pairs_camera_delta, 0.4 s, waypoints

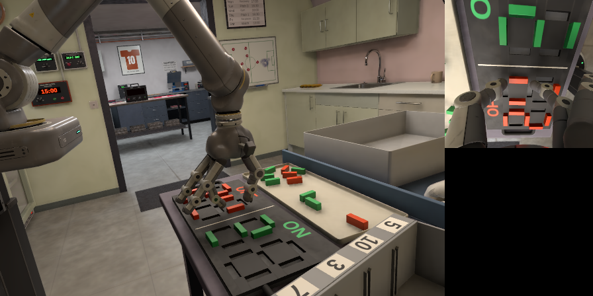R 29 118 696, 8 97 23, -93 15 -34, 46, tips 0 -36 176, 30 123 159, 0 33 178, -30 125 157. Camera 337, -11 -96 -24

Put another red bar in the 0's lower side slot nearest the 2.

position x=+25 y=-29 z=+25 rotation rx=-0.8 ry=-7.5 rz=-2.1 grip=-24 thumb thumb_x=+0 thumb_y=+10 thumb_z=+0 index index_x=+0 index_y=+3 index_z=-2 middle middle_x=+0 middle_y=-11 middle_z=+0 ring ring_x=+0 ring_y=-1 ring_z=+1
